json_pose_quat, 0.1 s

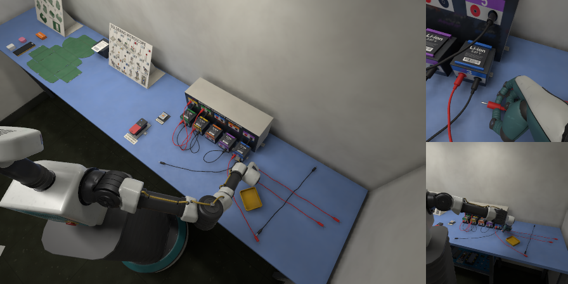R 315 -643 19, 8 40 -91, 77 -61 -20, 0, tips 17 35 106, 20 56 107, 6 44 67, -9 40 59, -21 39 53. Base. Camera -170 -564 1207, 48 8 -87, 13 -99 -3
{"arm": {"position": [0.315, -0.643, 0.019], "rotation": [0.169, -0.889, -0.408, -0.121], "gripper": 0.000, "thumb": [0.017, 0.035, 0.106], "index": [0.020, 0.056, 0.107], "middle": [0.006, 0.044, 0.067], "ring": [-0.009, 0.040, 0.059], "little": [-0.021, 0.039, 0.053]}, "base": [0.000, 0.000, 0.000]}

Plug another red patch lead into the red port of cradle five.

{"arm": {"position": [0.319, -0.652, 0.034], "rotation": [0.186, -0.925, -0.319, -0.092], "thumb": [0.019, 0.050, 0.097], "index": [0.021, 0.041, 0.098], "middle": [0.006, 0.044, 0.064], "ring": [-0.009, 0.041, 0.058], "little": [-0.021, 0.040, 0.052]}}
